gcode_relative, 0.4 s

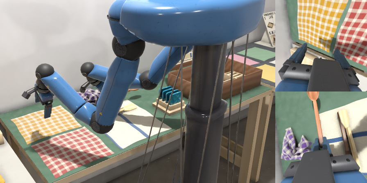R 560 -118 874, -1 -54 -84, -96 24 -14, 14. L 563 288 959, 40 -9 -91, -89 21 -41, 94. Base. Camera -681 1035 1678, 60 -68 -42, -75 -66 -1

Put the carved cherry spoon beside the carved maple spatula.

T1 G91 G1 X-24.6 Y58.8 Z-7.4 A-0.1 B-0.8 C0.0 S0.2
